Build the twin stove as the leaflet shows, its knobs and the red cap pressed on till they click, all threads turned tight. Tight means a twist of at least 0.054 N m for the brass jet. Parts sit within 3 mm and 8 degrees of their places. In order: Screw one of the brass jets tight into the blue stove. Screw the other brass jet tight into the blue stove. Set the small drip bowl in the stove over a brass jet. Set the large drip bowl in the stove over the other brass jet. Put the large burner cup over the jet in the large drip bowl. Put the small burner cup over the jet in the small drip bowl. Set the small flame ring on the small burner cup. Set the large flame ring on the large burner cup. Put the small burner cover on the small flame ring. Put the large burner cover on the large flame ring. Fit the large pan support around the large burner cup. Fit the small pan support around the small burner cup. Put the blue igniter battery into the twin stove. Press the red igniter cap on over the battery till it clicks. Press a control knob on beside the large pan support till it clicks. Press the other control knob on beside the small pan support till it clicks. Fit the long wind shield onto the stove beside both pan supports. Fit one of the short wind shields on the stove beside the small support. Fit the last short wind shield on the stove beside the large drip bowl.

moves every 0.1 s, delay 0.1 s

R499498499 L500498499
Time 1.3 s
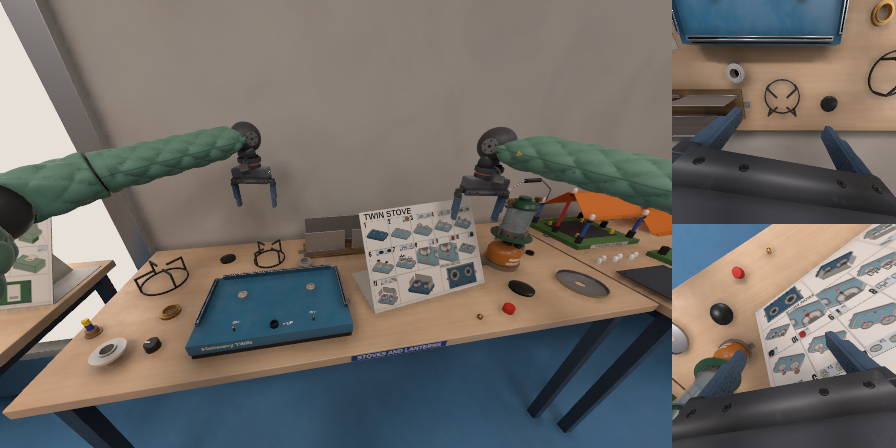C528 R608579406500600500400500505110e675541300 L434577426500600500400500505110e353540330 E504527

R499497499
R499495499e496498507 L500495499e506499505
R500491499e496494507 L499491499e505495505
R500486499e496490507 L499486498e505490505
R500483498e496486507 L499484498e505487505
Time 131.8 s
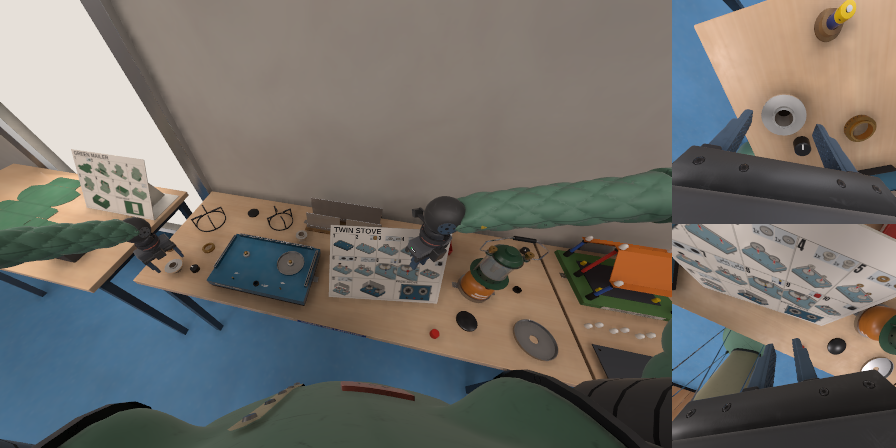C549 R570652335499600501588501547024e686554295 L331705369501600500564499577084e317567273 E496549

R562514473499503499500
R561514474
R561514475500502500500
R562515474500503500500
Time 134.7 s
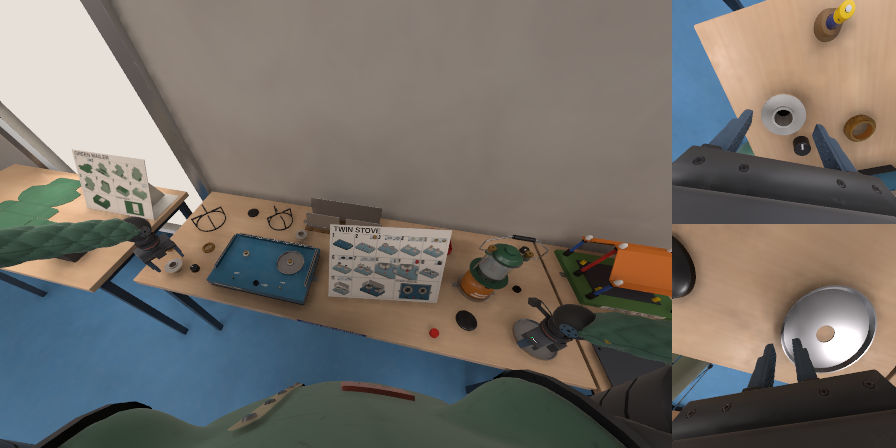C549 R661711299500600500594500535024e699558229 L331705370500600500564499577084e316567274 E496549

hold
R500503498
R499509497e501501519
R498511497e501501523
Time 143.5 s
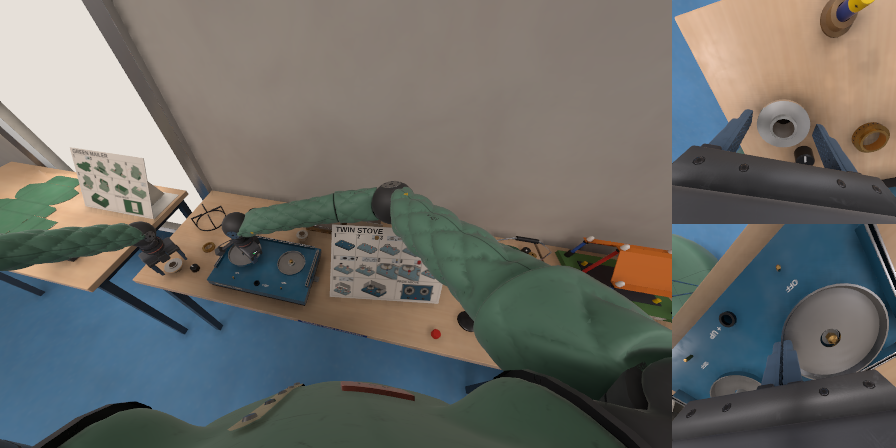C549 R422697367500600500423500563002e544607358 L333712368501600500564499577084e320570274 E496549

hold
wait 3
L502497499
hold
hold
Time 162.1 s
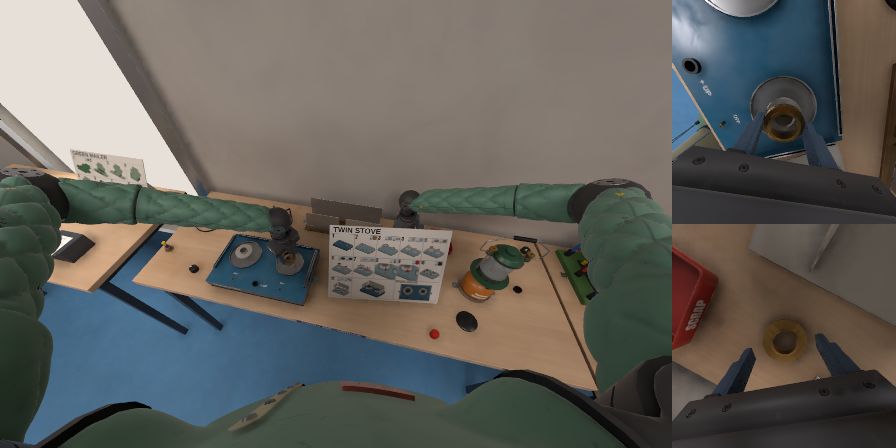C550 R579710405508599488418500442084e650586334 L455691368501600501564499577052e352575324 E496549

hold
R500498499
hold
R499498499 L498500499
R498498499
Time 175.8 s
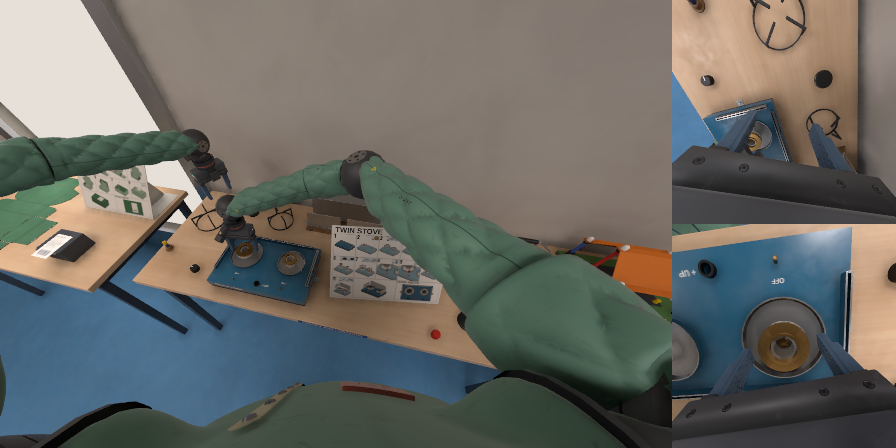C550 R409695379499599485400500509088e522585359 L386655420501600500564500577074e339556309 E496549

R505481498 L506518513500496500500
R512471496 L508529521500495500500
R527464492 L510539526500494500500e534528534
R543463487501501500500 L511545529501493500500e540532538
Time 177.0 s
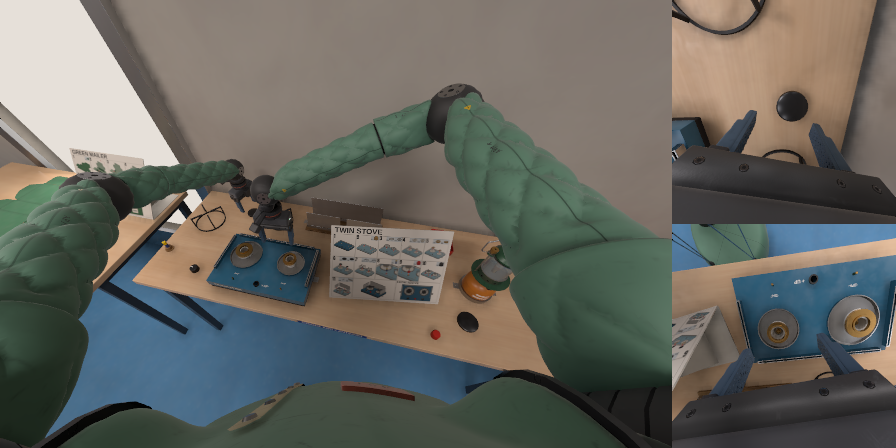C550 R457660364498599489401499510088e576550369 L394705450501600499543500590074e379591337 E496549

R563473480e556479491 L502512501501499501500
R564479479e555483488
R564489480501501499500e558491485
R566501480e558498483 Le522512507
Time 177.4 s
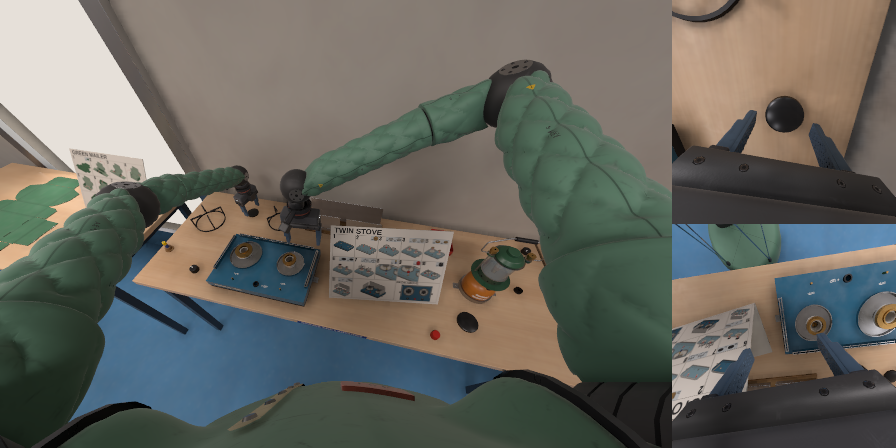C550 R479651357498600491401500511088e594542366 L394711451500600500542500591074e381594338 E496549

R567511479e557504481
R567514480501501500500e556506478
R566518480e553509476
R565518480501501499500
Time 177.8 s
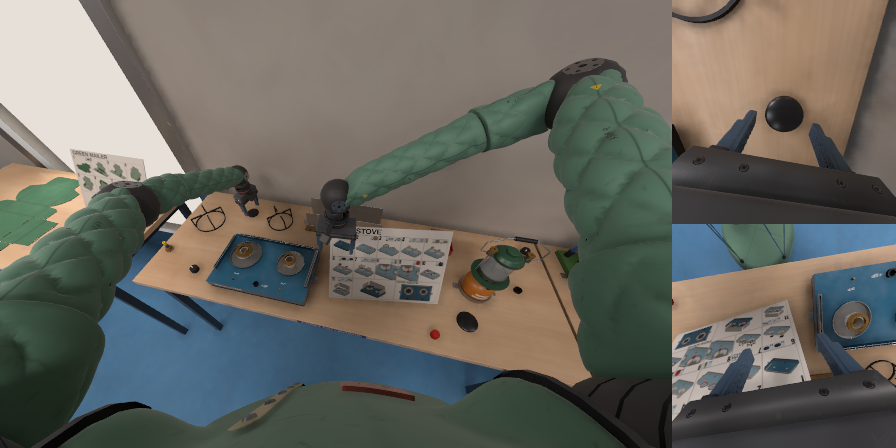C550 R509655349498600493401499513088e625542355 L393711451500600500542500591074e381594338 E496549

R564518480
R563520479501501499500 L500498498
R563521480e552512463
R562523480501501499500e548510462
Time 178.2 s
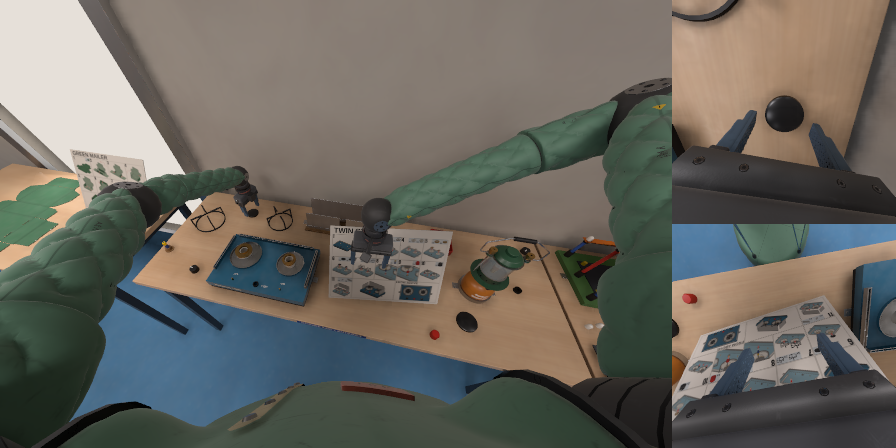C550 R535664342499600494401500514088e648547340 L393711451500600500542500591074e381594339 E496549

R561524481502500499500e547510459
R560524481e543511457
R562525480501501499500e543512452
R560524481501501499500e540510451
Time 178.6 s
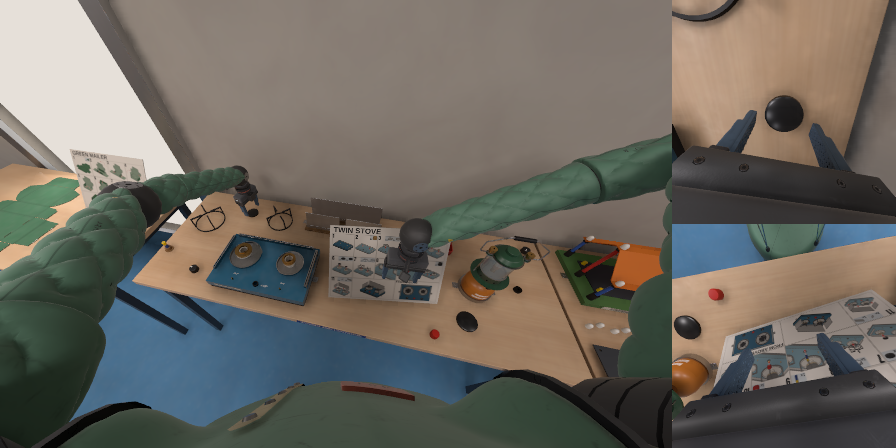C550 R560674334499600496401500514088e668551321 L393711452500600500542500591074e381594339 E496549

R561526480501501499500e538510447
R561526481e534509447
R558526482501501499500e531511446
R553525483502501500500e528520440
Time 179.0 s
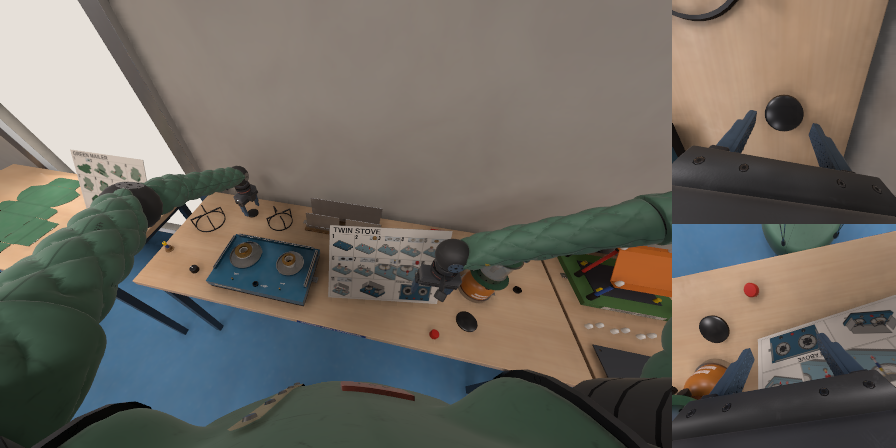C550 R586685327499600497401500515088e684556296 L393711452500600500542500591074e381595339 E496549

R553527483e525521439
R556530482501501499500e518514449
R553532483e511508464
R546532485501500499500e507507475
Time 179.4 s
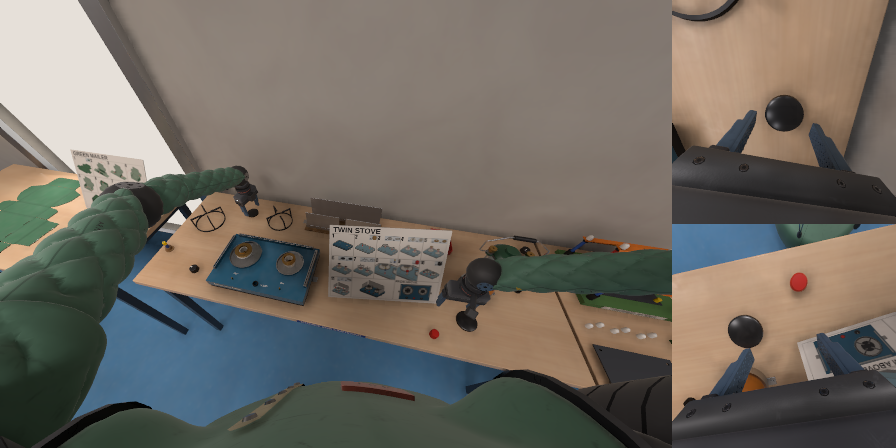C549 R608698321499600499401500517088e693562272 L392710452500600500542500591074e381595340 E496549

R536529488501500499500e504506486
R523523492e500507498
R510515497e498507507
Re498505508
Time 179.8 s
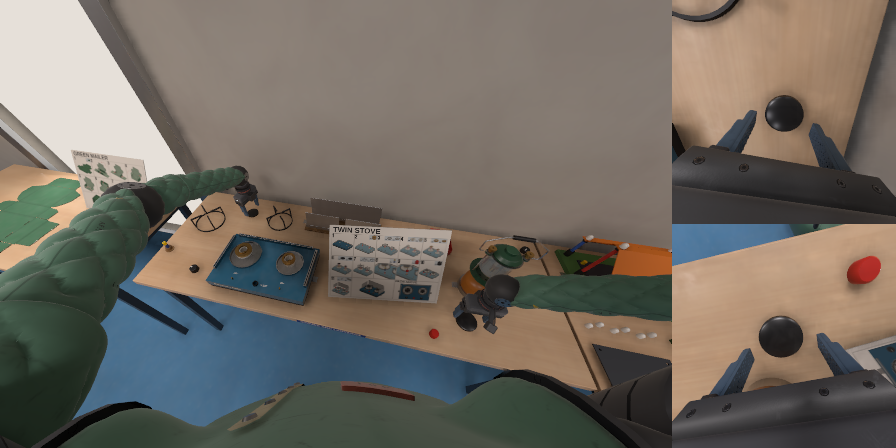C549 R622709317500600499401500517088e694565267 L392711452500600500542500591074e382595340 E496549

R499500499501500500500
hold
hold
L498501498
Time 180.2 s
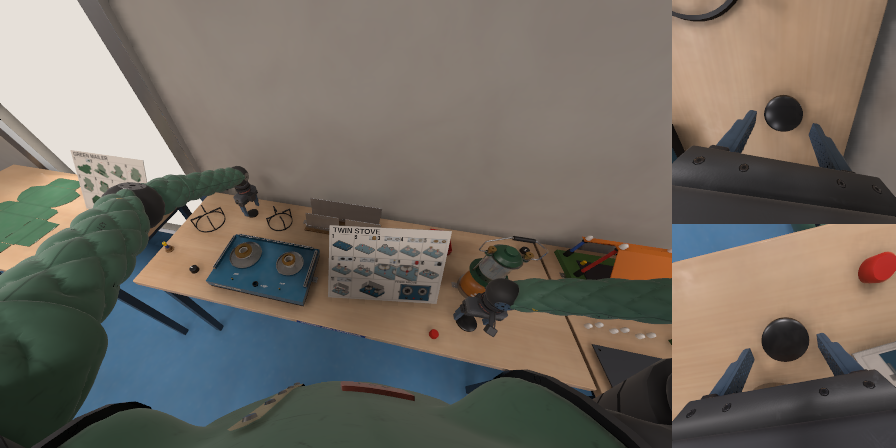C549 R622711317500600500401500517088e694565266 L392711452500600500542500591074e382595340 E496549

L497505499
L498510499
L498512499
L499510498
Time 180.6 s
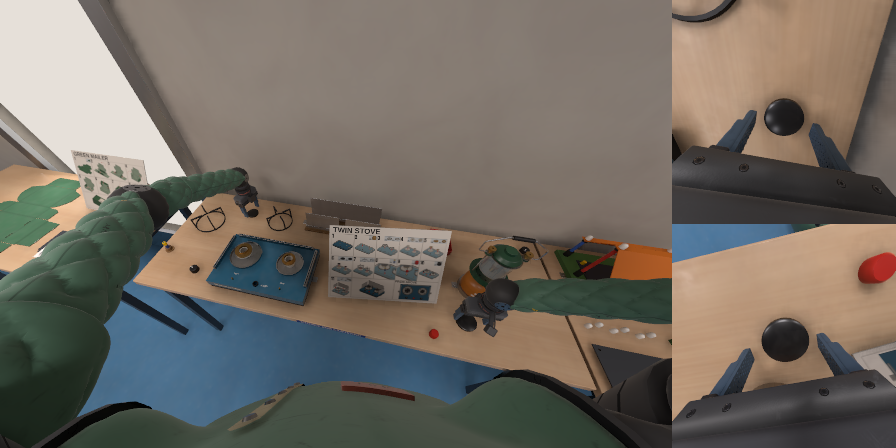C549 R622711317500600500401500517088e694565266 L392714453500600500542500591074e385599340 E496549

L499505497
L499500498
hold
hold
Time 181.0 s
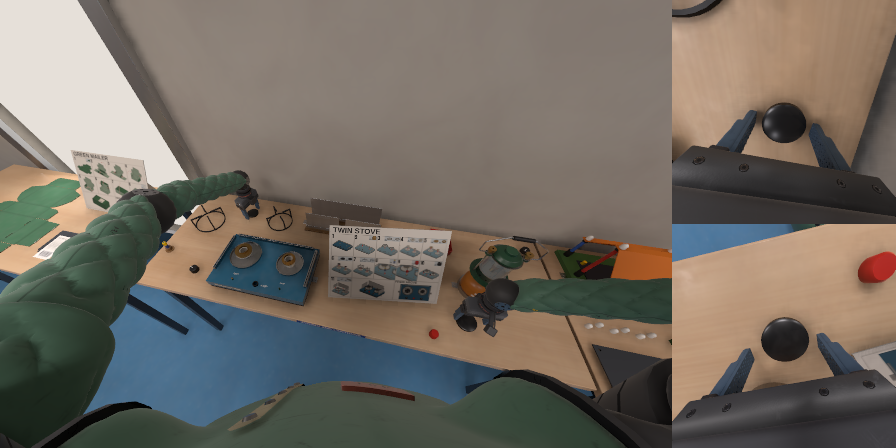C549 R622711317500600500401500517088e694565266 L391717452500600500542500591074e386600340 E496549

hold
L500498498500500500460
L500498498500500500460
L500498498500500500460
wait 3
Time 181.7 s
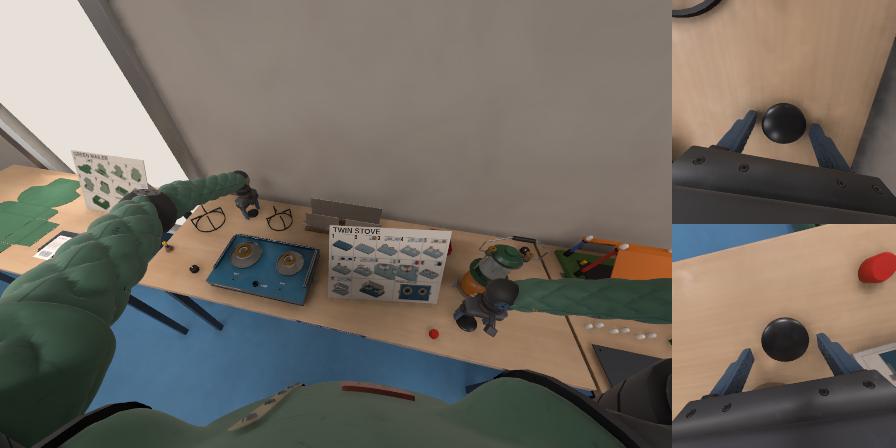C549 R622711317500600500401500517088e694565266 L391717452500600500542500591073e387601340 E496549

L500497498500500500460
L500497498500500500490
L500494497501500500490
L500487496501500500490
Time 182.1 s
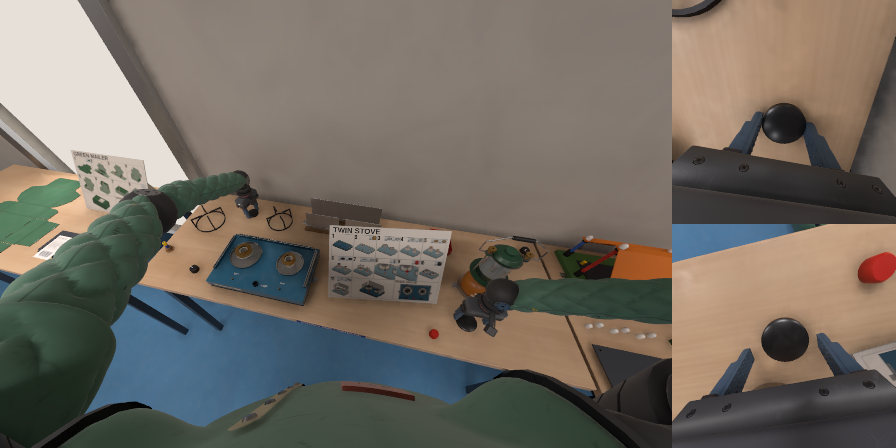C549 R622711317500600500401500517088e694565266 L392717452500600499542500591057e387601340 E496549

L504476492
L511466483e475475497
L518459472e465466492
L523454465e465465490
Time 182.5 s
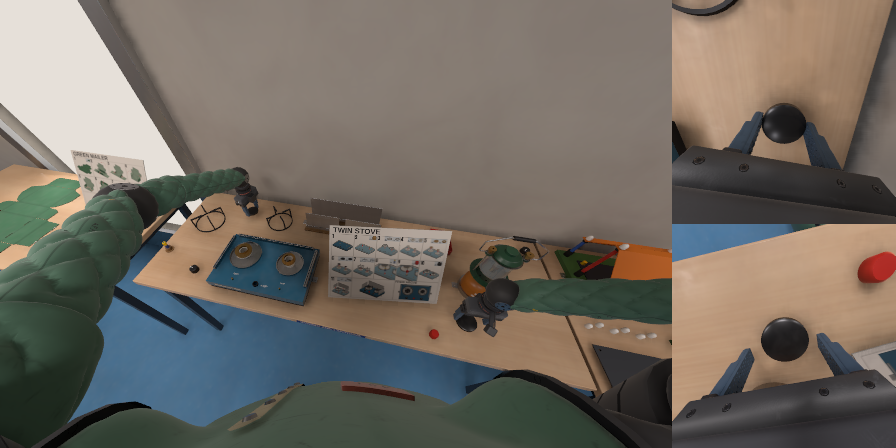C550 R622711317500600500401500517088e694565265 L394709449500600501542500591057e376592338 E496549

L528456461e470468488
L531462457e474473487
L534470453e480478490
L535479451e485485491
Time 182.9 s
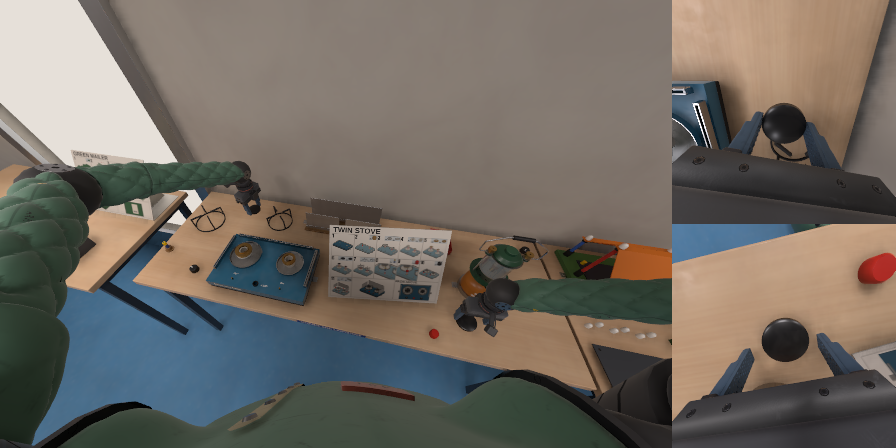C549 R622710317500600500401500517088e695565266 L405692434500600501542499591057e359576331 E496549

L537484449e488488492
L536488448e491491494
L537490448e494494496
Re498500509 L537490447e496496497
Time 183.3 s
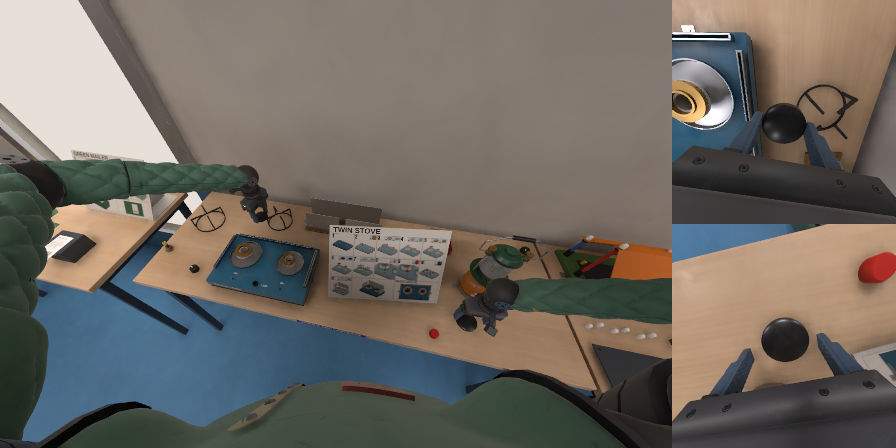C549 R622710317500600500401500517088e695565266 L422684412500600501542499591057e350567325 E496549

L538491447e499499499
L537493448e501499501
L538496446499500499500e504503503
L537499448e506505505
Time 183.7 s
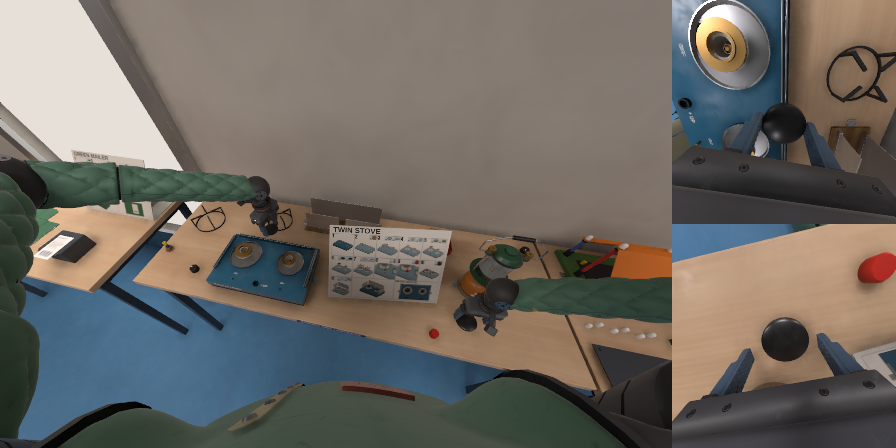C549 R622710317500600500401500517088e694564267 L436682394500600501542499591057e349566324 E496549

L535506451e509509507
L531514456e512515509
L523518466e513516509
L512518481
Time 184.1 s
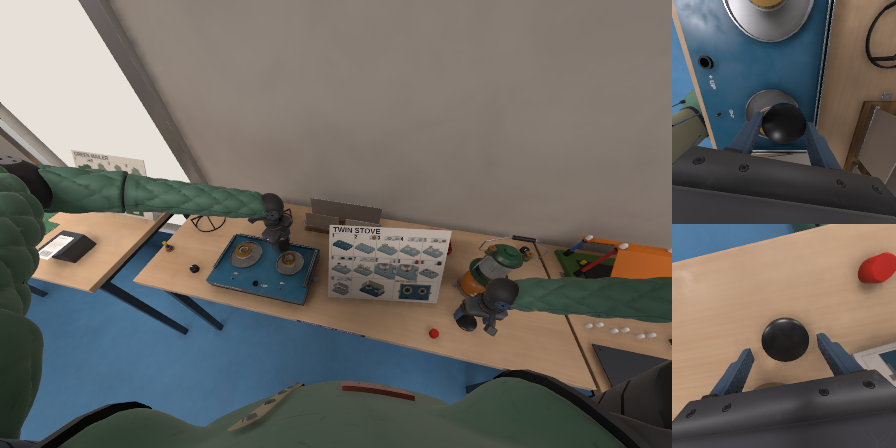C549 R622710318500600500401500517088e694565267 L451684374500600500542500591057e350569325 E496549

L504512493
L500506497
L499500499
hold
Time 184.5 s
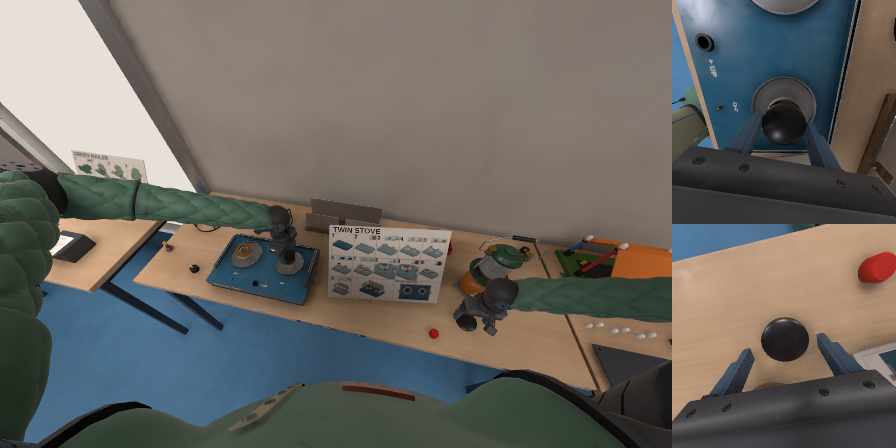C549 R622711317500600500401500517088e694565267 L454690369500600500542500591057e352573326 E496549

hold
hold
hold
L498499500
hold
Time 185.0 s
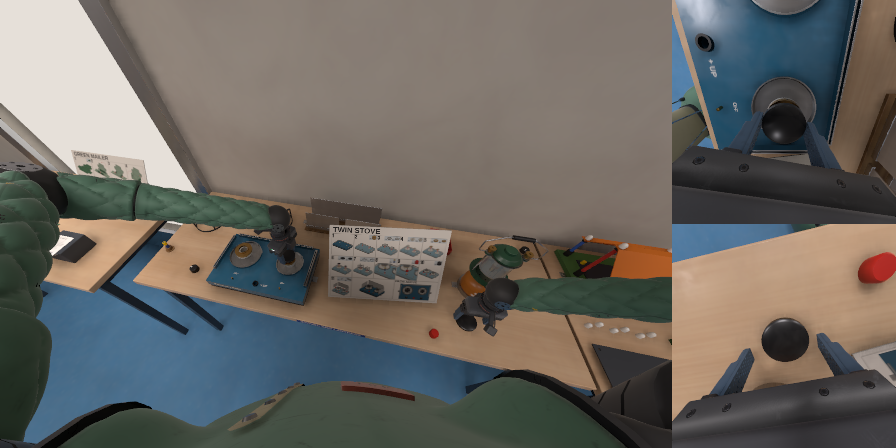C549 R622711318500600500401500517088e694565267 L454690369500600500542500591057e352573326 E496549

hold
hold
R499506500e497506510
R498513501e496510514
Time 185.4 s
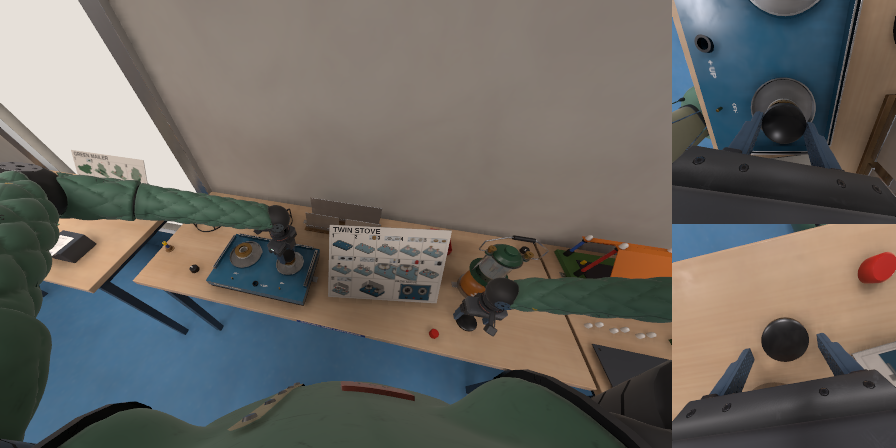C549 R622711318500600500401500517088e694565268 L454690370500600500542500591057e352573326 E496549

R498515500e495512515
R499510500e496510511
R499505499
hold
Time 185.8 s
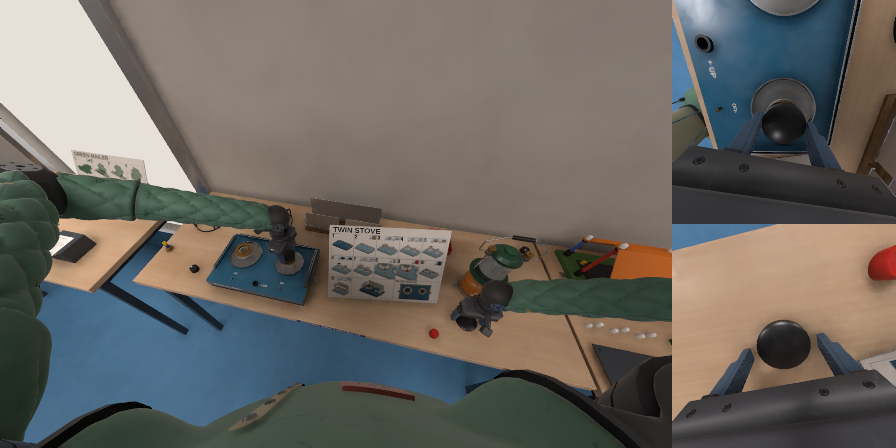C549 R622716318500600500401500517088e693568270 L454690370500600500542500591057e352573326 E496549

hold
hold
hold
L499500499
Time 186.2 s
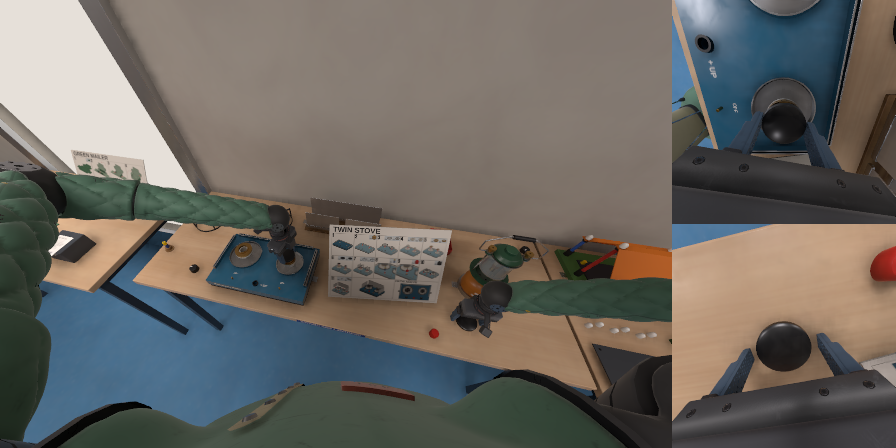C549 R622716318500600500401500517088e693568271 L454690370500600500542500591057e352572326 E496549

L500502499
L500502498500500501500
L500502498
L500502498
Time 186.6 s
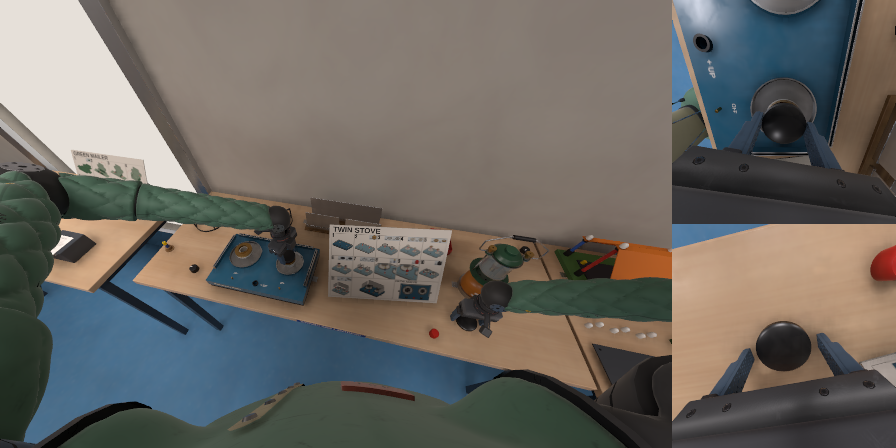C549 R622716318500600500401500517088e693568271 L454691369500600500542500591057e353573327 E496549

L499503498
L499503499
L499503499
L500503499
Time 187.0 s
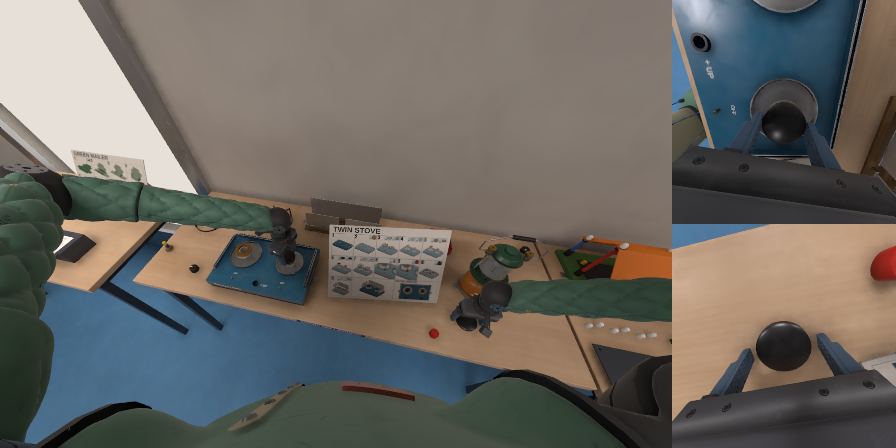C549 R622716318500600500401500517088e693568271 L454693369499600500542500591057e353574327 E496549

L500503499
L499501499
L499498499
hold
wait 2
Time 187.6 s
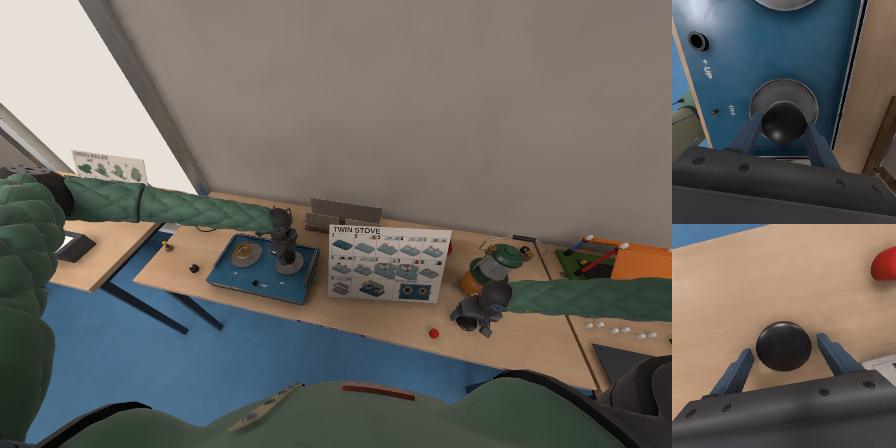C549 R622716318500600500401500517088e693568271 L454693370499600500542500591057e353575327 E496549

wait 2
R499498499500500500460 L499499498500500500513
R499498499500500500460
R499498499500500500460
hold
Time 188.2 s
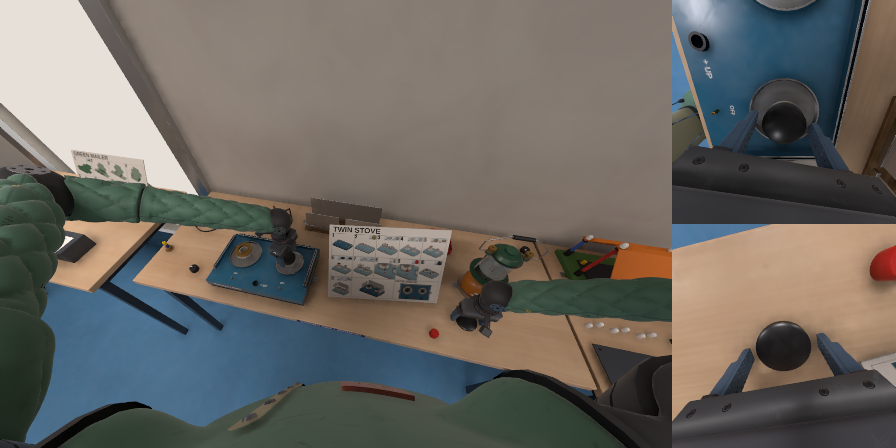C549 R622716318500600500401500517072e693568271 L454694369499600500542500591070e353575327 E496549

R499499499500500500490
R499499499500500500490
R499499499500500500490
R498494499 L499496499
R495487499e501501495 L499491499
R481478498 L493482503500498500500
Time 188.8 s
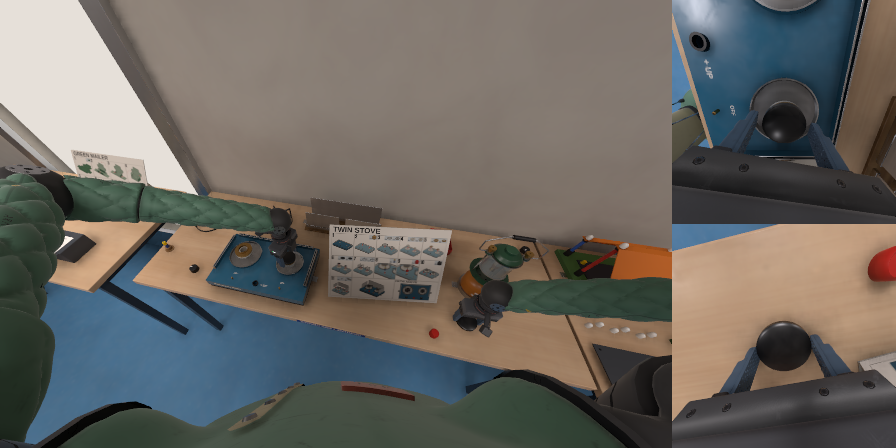C549 R621714318500600500401500517071e693568269 L454692369499600500542500591070e353574326 E496549

R465472496 L484473509500496500500
R449469497 L469472520500491500500
R441469498 L455478531500487499500
R437473499 L446487536500485499500e484492485
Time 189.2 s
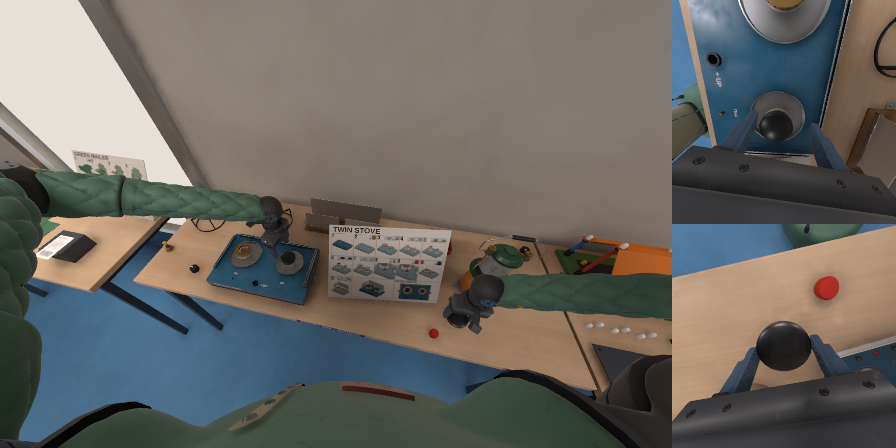C549 R603703318500600500401500517071e691570274 L443683377500600500531500595070e346569321 E496549

R435476500 L444491539500484500500e486492487
R434479501e476518557 L444493540500483500500e491495489
R435481502e470519560 L444496539500483500500e493500492
R434481503e465519562 L444498538501483500500e496502496
